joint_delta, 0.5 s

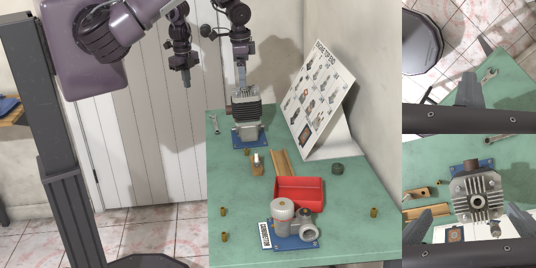R joints 116 7 -125 85 -60 28 17, 522 -30 241, 0 0 -100, 50 87 0, 110. L joints 107 53 -126 112 -65 1 -109, 425 252 151, 0 0 -100, 97 25 0, 0. Torso joints 811. Base. Camera -99 -1223 755, 31 83 -47, 91 -41 -11

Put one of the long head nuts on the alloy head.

R520599521613474456595460 L500498501502499499503501 B500500500
